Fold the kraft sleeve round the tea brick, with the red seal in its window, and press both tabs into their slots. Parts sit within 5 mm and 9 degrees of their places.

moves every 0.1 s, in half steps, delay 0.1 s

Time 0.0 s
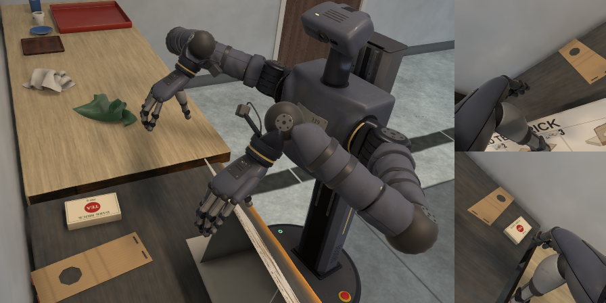C536 R472654496500600500417500445096t515488623i521606624m504606625r487607622l472604602e472633583 L509648405500600500583500555096t515512623i521394624m504394625r487393622l472396602e596637389

hold
Rm500498500
Ri498500500m500481499r500489501l500498501
Ri496500500m500456485r500458494l502476507
Ri495500500m502444462r502436467l506446496
Rm502458456r503448447l507438468
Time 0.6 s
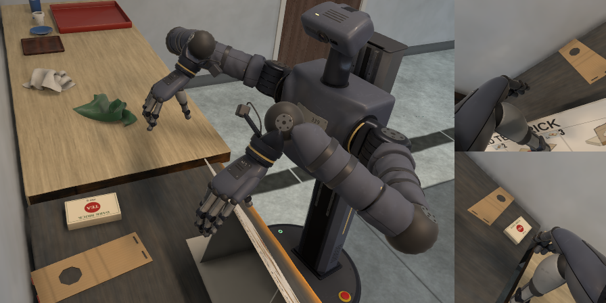C536 R472654496500600500417500445086t515488623i518605624m504573618r487578620l473590608e472633584 L509648405500600500583500555096t515512623i521394624m504394625r487393622l472396602e596637389

Ri498500500m502482468r502476456l504462454
Rl502488462
Rm500499494l500500484
Rm500500496r500501495l501500494
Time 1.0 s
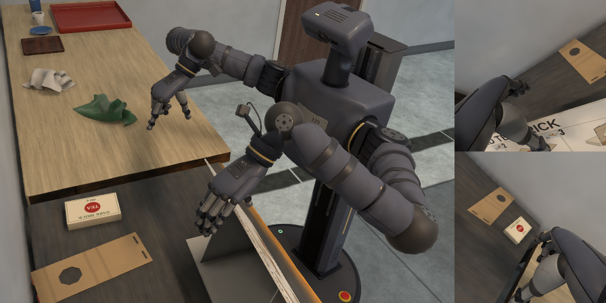C536 R472654496500600500417500445072t515488623i516605624m506544578r490540571l478539563e472633584 L509648405500600500583500555096t515512623i521394624m504394625r487393622l472396602e596637389

Rr500500498l500500498 Lm500502500
Rm500500498r500500498 Li498500500m500519499r500511501l500502501
Rr500500498 Li496500500m500544485r500542494l502524507
Rr500500498 Li495500500m501555462r502564467l506554496
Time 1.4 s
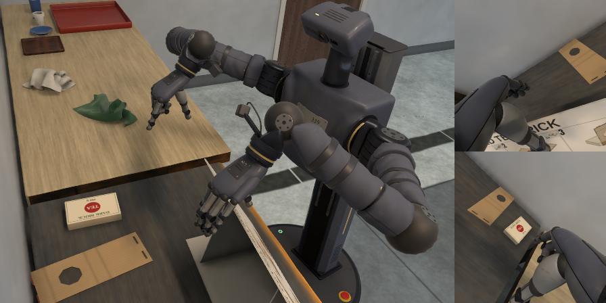C536 R472654496500600500417500445072t515488623i516605624m506544575r490540568l478539560e472633583 L509648405500600500583500555096t515512623i520394624m504405625r488400622l472397603e596637389

Lm502542456r503552448l507562468
Li498500500m502519468r502524453l504538454
Lm501504487l502512463
Lm501501494l500499483
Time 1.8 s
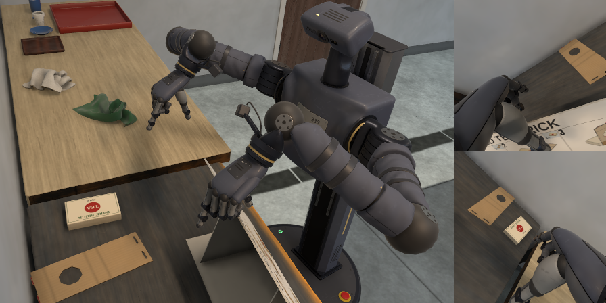C536 R472654496500600500417500445072t515488623i516605624m506544574r490540566l478539560e472633583 L509648405500600500583500555071t515512623i516396624m506456580r490460571l478462570e596637389

Lm500500495r500500498
R500498500 L500498500r500500499
R500490500e500490500 L500490500m500500498e500490500
R500480500e500480500 L500480500e500480500
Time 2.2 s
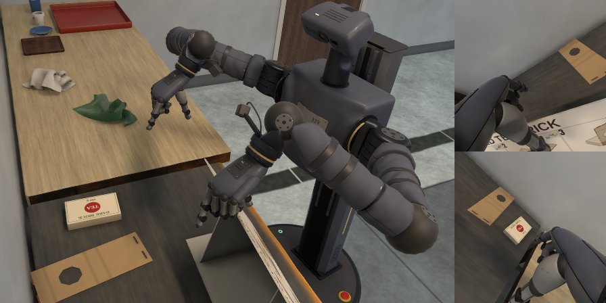C536 R472654496500600500417500445072t515488623i516605624m506544574r490540566l478539560e472633583 L509648404500600500583500555072t515512623i516395624m506456574r490460567l478461560e595637389

R502472501e500470500 L502472501e500470500
R502464501e500464500 L502464501e500464500
R500456500e500458500 L500456500e500458500
R500448500e501454498 L500448500e497454501
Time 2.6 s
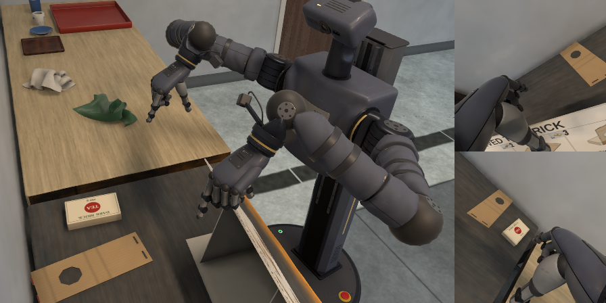C536 R472647496500600500417500445072t515488623i516605624m506544574r490540566l478539560e472627583 L509641405500600500583500555072t515512623i516395624m506456574r490460567l478461560e596631389

R500448500e501454498 L500450500e497454501
R500452500e501456498 L500452500e497456501
R500460500e500460500 L500460500e500460500
R500462500e500462500 L500460500e500460500
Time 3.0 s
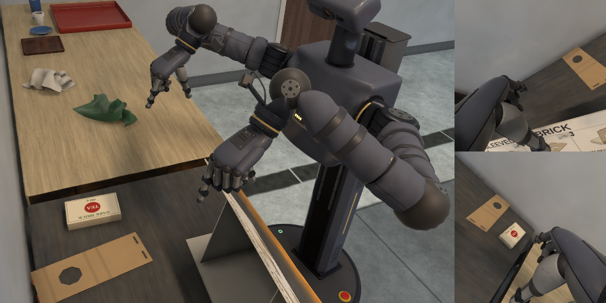C536 R472636496500600500417500445072t515488623i516605624m506544574r490540566l478539560e472617583 L509630405500600500583500555072t515512623i516395624m506456574r490460567l478461560e595622389

R500462500e500462500 L500462500e500462500
R500462500e500462500 L500462500e500462500
R500462500e500462500 L502464501e501462498
R500460500e500460500 L502460501e500460500
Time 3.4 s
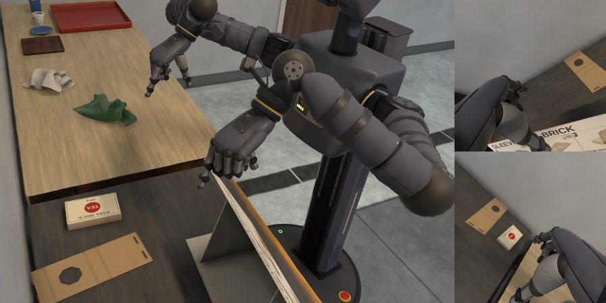C536 R472628496500600500417500445072t515488623i516605624m506544574r490540566l478539560e472609583 L509622405500600500583500555072t515512623i516395624m506456574r490460567l478461560e595613389

R502458501e500460500 L500458500e500460500
R502460501e500460500 L500460500e500460500
R500458500e500458500 L500458500e500458500
R500460500e500458500 L500460500e500460500
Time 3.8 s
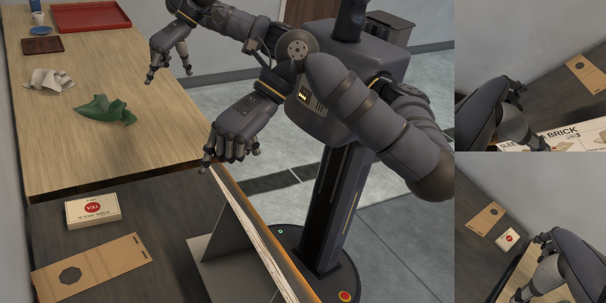C536 R472619496500600500417500445072t515488623i516605624m506544574r490540566l478539560e472600583 L509614405500600500583500555072t515512623i516395624m506456574r490460567l478461560e595605389

R500458500e500458500 L500458500e500458500
R500458500e500458500 L500458500e500458500
R500460500e500460500 L500460500e500458500
R500460500e500460500 L500460500e500460500
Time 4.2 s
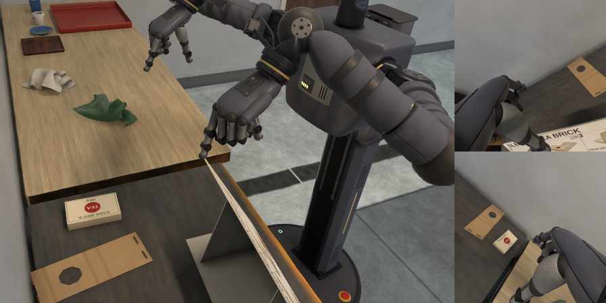C536 R472610496500600500417500445072t515488623i516605624m506544574r490540566l478539560e472591583 L509604404500600500583500555072t515512623i516395624m506456574r490460567l478461560e595596389

R500460500e500460500 L500460500e500460500
R500458500e500458500 L500458500e500460500
R502458501e500458500 L502460501e500460500
R502458501e500458500 L502458501e500458500
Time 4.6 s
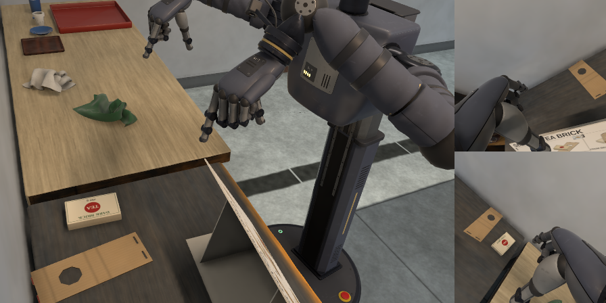C536 R472602496500600500417500445072t515488623i516605624m506544574r490540566l478539560e472583583 L509596404500600500583500555072t515512623i516395624m506456574r490460567l478461560e595587389

R500458500e500458500 L500458500e500458500
R500460500e500460500 L500458500e500458500
R500464500e500462500 L500464500e503462499
R500474500e499466502 L500474500e504466498
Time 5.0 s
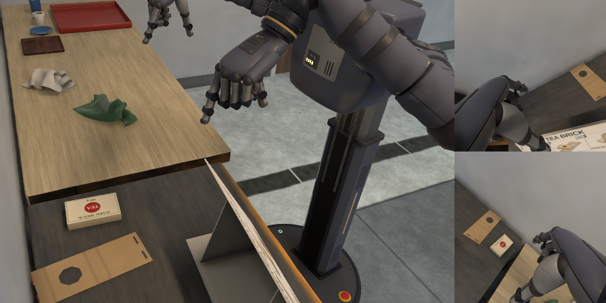C536 R472593496500600500417500445072t515488623i516605624m506544574r490540566l478539560e472574583 L509587405500600500583500555072t515512623i516395624m506456574r490460567l478461560e595578389

R500482500e499476502 L500484500e503478499
L500492500
hold
hold
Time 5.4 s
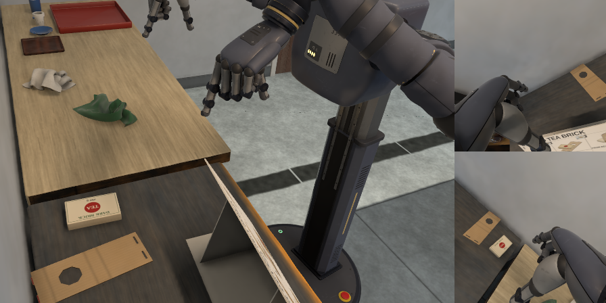C536 R472590496500600500417500445072t515488623i516605624m506544574r490540566l478539560e472569584 L509584404500600500583500555072t515512623i516395624m506456574r490460567l478461560e596573389

hold
hold
B500500501
B500500510
B500500526
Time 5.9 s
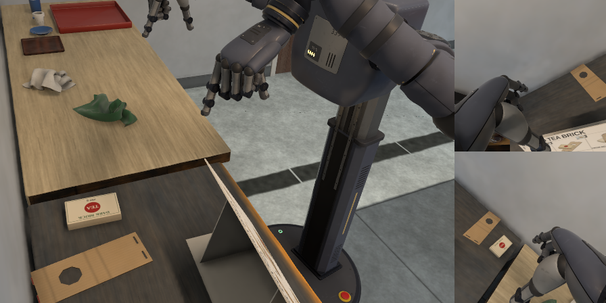C536 R472590496500600500417500445072t515488623i516605624m506544574r490540566l478539560e472569583 L510584404500600500583500555072t515512623i516395624m506456574r490460567l478461560e596573389

R502500497 L504500498 B500500543
B500500551
R505498493 L506500495 B500500549
B500500535
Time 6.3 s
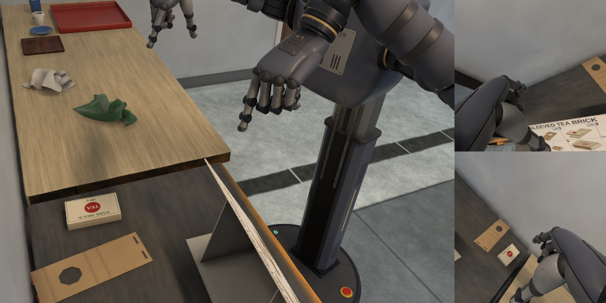C536 R477590480500600500424500435072t515488623i516605624m506544574r490540566l478539560e467569570 L526584394500600500576500565072t515512623i516395624m506456574r490460567l478461560e610573389

B500500516
R494500510 L492498509
hold
R497500503
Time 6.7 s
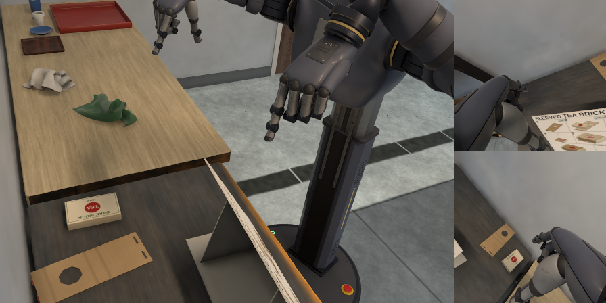C536 R479590475500600500427500431072t515488623i516605624m506544574r490540566l478539560e464569561 L532584392500600500573500569072t515512623i515395624m506456574r490460567l478461560e619573391

hold
hold
L503500497
hold
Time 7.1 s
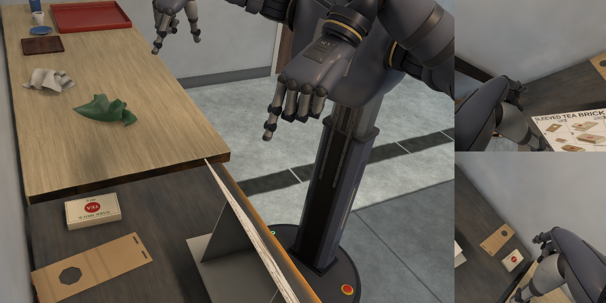C536 R479590475500600500427500431072t515488623i516605624m506544574r490540566l478539560e464569561 L532584391500600500573500569072t515512623i515395624m506456574r490460567l478461560e619573391

hold
hold
R494520489
R487544478499502499500
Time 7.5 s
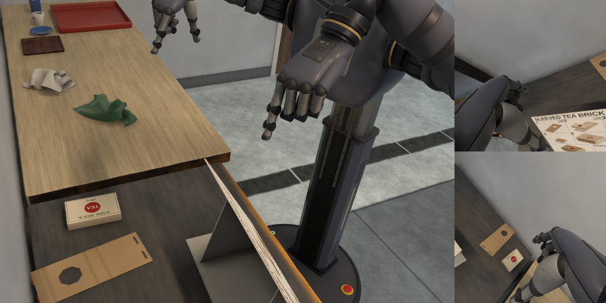C536 R479590475500600500427500431072t515488623i516605624m506544574r490540566l478539560e464569561 L531584392500600500573500569072t515512623i515395624m506456574r490460567l478461560e619573391

R477568469497504497500
R471584463497504497500
R469592459497504497500
R469596456496506499500e495540482
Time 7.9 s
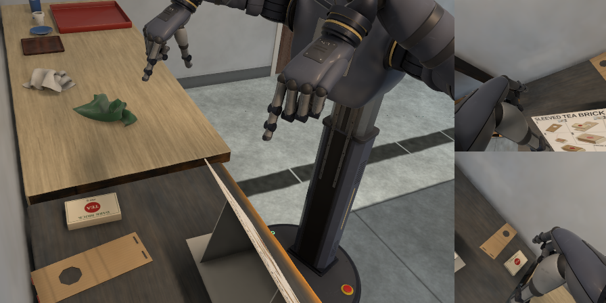C536 R474606468502600499426501433072t515488623i516605624m506544574r490540566l478539560e463575559 L531584392500600500573500569072t515512623i515395624m506456574r490460567l478461560e619573391

R469596456496506499500
R469596456496504499500
R469596456494504498500
R466598457494506498500
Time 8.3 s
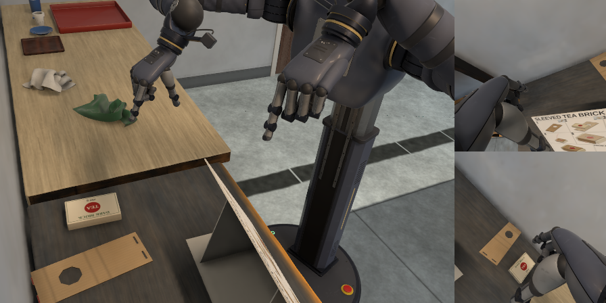C536 R467626458503600496423500436072t515488623i516605624m506544574r490540566l478539560e462585555 L531584391500600500573500569072t515512623i515395624m506456574r490460567l478461560e619573391

R466598457496506499500e502542470
R468596455496506499500e504538469
R468594455494504498500
R468596455494504498500
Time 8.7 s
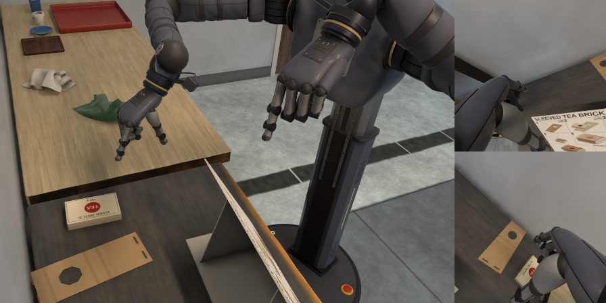C536 R460647449506600493421500439072t515488623i516605624m506544574r490540566l478539560e462594548 L531584392500600500573500569072t515512623i515395624m506456574r490460567l478461560e619573391

R468596458496506499500
R468596458496506499500
R468596455496506499500e520544453
R468596455496506499500e524544449
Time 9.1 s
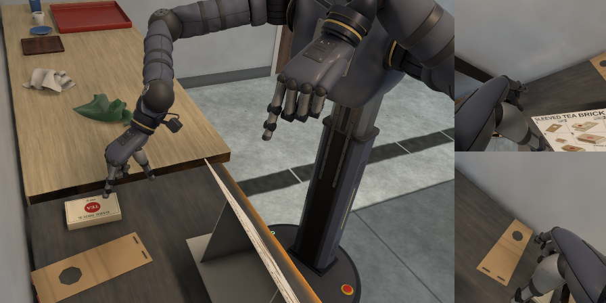C536 R454668439508599491419501442072t515488623i516605624m506544574r490540566l478539560e465605540 L531584392500600500573500569072t515512623i515395624m506456574r490460567l478461560e619573391

R468596455496504499500e529546446
R468596455494504498500e535548443
R468588458493506499500e539544441
R472578465
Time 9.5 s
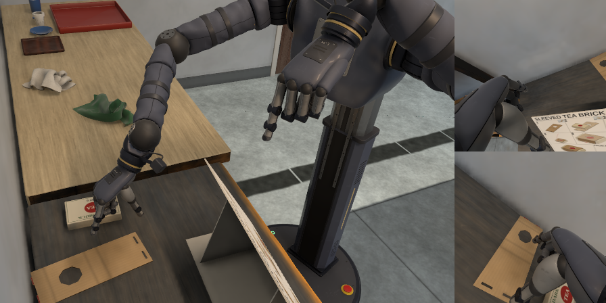C536 R447688430509599488417501444072t515488623i516605624m506544574r490540566l478539560e471614528 L531584391500600500573500569072t515512623i515395624m506456574r490460567l478461560e619573391

R480560471497504500500
R486540480497504500500
R491520489
hold
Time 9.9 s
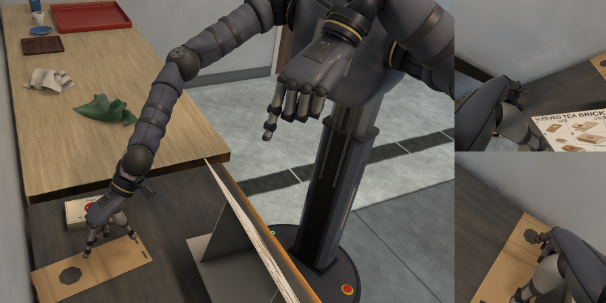C536 R443700424510599486416501446072t515488623i516605624m506544574r490540566l478539560e480622517 L531584391500600500573500569072t515512623i515395624m506456574r490460567l478461560e619573391

hold
hold
R499516499
R500534497
